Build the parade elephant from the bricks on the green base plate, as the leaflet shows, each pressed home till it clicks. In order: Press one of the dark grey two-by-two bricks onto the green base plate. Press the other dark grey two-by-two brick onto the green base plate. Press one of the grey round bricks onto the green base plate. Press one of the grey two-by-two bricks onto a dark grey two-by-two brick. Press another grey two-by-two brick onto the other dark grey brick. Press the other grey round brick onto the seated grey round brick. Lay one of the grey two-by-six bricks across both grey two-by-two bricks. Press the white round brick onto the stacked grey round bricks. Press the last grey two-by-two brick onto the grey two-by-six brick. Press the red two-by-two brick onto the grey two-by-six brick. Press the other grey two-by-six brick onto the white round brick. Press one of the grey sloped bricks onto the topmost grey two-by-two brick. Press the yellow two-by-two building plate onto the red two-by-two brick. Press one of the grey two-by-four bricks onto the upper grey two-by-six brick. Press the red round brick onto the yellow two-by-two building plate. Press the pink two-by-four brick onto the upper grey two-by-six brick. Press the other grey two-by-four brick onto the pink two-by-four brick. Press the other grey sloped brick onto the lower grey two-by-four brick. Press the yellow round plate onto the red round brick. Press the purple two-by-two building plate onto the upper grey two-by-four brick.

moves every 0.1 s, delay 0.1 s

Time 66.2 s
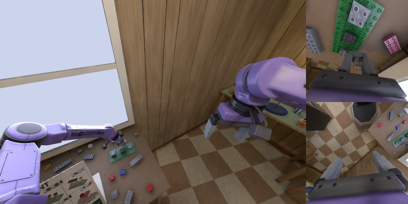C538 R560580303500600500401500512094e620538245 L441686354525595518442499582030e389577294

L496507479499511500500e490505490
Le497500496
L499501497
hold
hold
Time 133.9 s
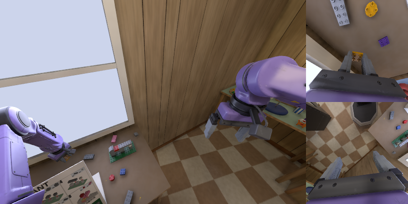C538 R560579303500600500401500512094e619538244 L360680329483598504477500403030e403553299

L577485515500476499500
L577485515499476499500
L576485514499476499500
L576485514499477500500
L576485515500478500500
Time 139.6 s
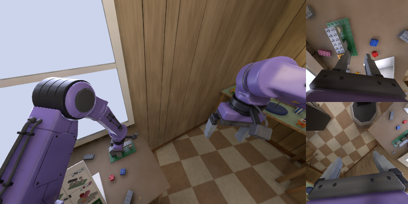C538 R560580303500600500401500512094e619538244 L446667332486599499507500400047e446536300

L510502490499538497500
L515502487499553496500
L517502485498560495500
L517502484497562496500e481500500
L517503484497563496500e475503501
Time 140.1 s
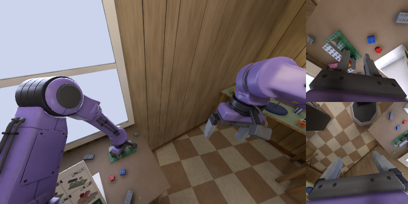C538 R560580303500600500401500512094e619538244 L451668328492600505449500414042e439535300

L516503483496563497500e471505502
L516503482496563497500e469510503
L518504480495562498500e471513505
L519507476495560499500e480515507
L521517466496546500500e510514511
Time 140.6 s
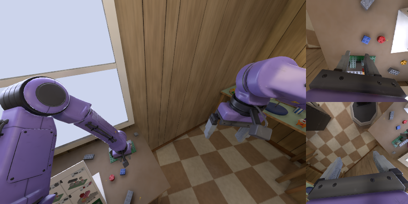C538 R560580303500600500401500512094e619538244 L458670320500600502401500488042e428539301

L521529454498529500500e537516514
L518540443e532530520
L514544437499505500500e509547524
L508537435
L504527436
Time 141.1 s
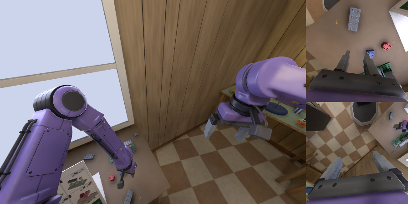C538 R560580303500600500401500512094e618538244 L464683300499600499403499523042e434553309

L501518445
L501513457501499499500
L501508474
hold
hold
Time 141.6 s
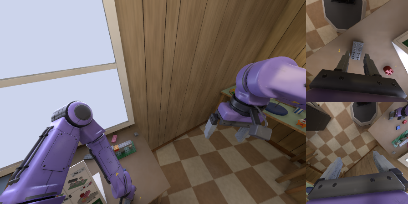C538 R560580303500600500401500512094e619538244 L466690281500600500402500522042e430567313

hold
L500500499
L500500499
L500502499
L499507500
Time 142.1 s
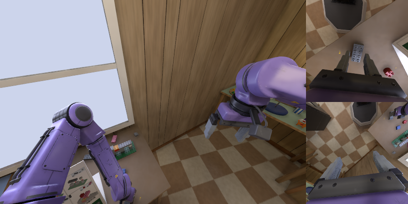C538 R560580303500600500401500512094e619538244 L466690280500600500402500522042e430567313

L499512500
L499514500
L500515500
L500515500
L500513500
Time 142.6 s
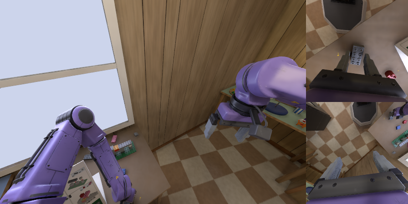C538 R560580303500600500401500512094e619538244 L466695280500600500402500522042e431573313

hold
L500503500500500500477
hold
L500500500
hold
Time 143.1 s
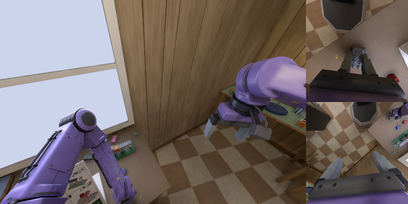C538 R560580303500600500401500512094e619538244 L466698280500600500402500522030e431575314

L500493502
L500479506e501473498
L501465517e501453494
L501454532e506433487
L501449544e514423478
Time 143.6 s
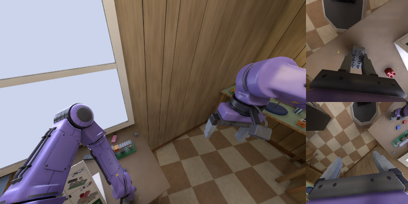C538 R560580303500600500401500512094e619538244 L466689285500600500402500522030e431562312

L501447552e521419470
L502446556500496500500e517428465
L504446558501486500500e493447468
L503453557501473499500e475468475
L500466553500458499500
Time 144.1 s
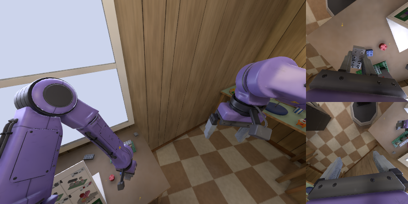C538 R560580303500600500401500512094e619538244 L466667307499600501400499509030e431536300

L495480549499448499500
L491492545499442500500e498500500
L489499542500440500500e504503504
L487503538500439500500e508505505
L486505537501439500500e510505506
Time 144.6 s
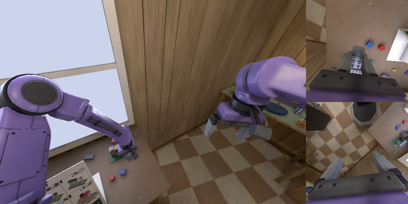C538 R560580303500600500401500512094e619538244 L463663326500600499425499434030e429535299

L485505536501440500500e511507506
L484505537501440500500e511508507
L483506539501440500500e510511508
L483509541500441500500e510515511
L482514544500444500500e509522515
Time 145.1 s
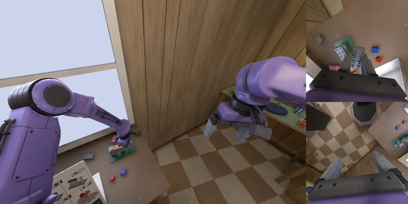C538 R560579303500600500401500512094e619538244 L456665342500600500502499400030e433539303

L483520540500454500500e508527516
L487525530501469500500e506528515
L492524518501484500500e504524512
L497516508e503514507
L499507502e501506503
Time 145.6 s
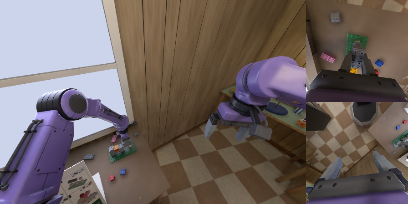C538 R560580303500600500401500512094e619538244 L451674353500600499545499411030e436550308

Le501502501
hold
hold
L500503500
L500505500501500501500
L500507500
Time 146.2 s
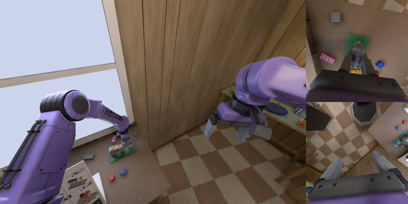C538 R560580303500600500401500512094e619538244 L451675353500600500545500411030e436551309

L500506500
L500505500
L500506500
L500507500
L500509500
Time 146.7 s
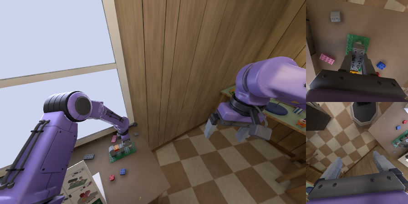C538 R560580303500600500401500512094e619538245 L451676354500600501545501411030e437552310

L500510500
L500512500
L500513500
L500514500499500499500
hold
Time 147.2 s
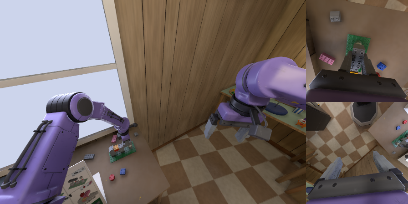C537 R560580303500600500401500512094e619538245 L451677354499600501545501411030e437553310

hold
hold
hold
L500507500
L500502500500500500500
L500501500
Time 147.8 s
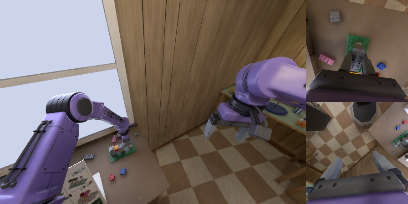C538 R560580303500600500401500512094e619538245 L451677354500600501545501411030e437552310

L500501500500500500517
hold
hold
hold
L500497500
L500483500e494488495
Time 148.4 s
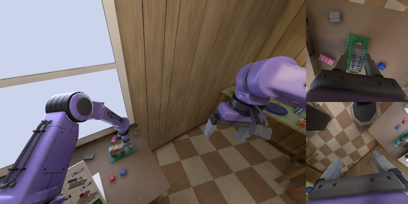C538 R560579303500600500401500512094e619538244 L451677353500600501545501411047e437552309

L497468498500501500500
L484462489500507500500
L470467477500515500500
L463486460499525500500
L464505447499533500495
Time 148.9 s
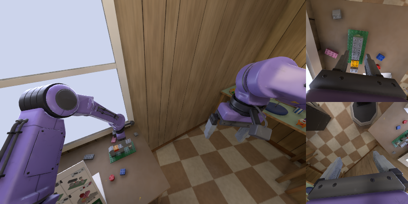C538 R560580303500600500401500512094e619538244 L444665347500600501532501405047e429541303

L472519436499540500500e477491489
L481524430499543500500e490495494
L489525428499543500500e507498500
L492527428499540500500e531503508
L494533435499532500500e554516517
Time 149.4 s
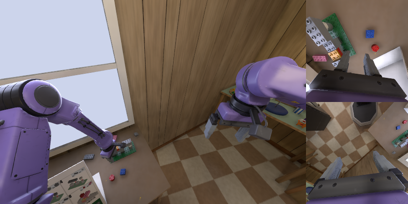C538 R560580303500600500401500512094e619538244 L436675319500600501474501403042e428538301

L495539446499524500500e569532522
L498540463499514500500e562541521
L500536479
L500524491500503500500
hold
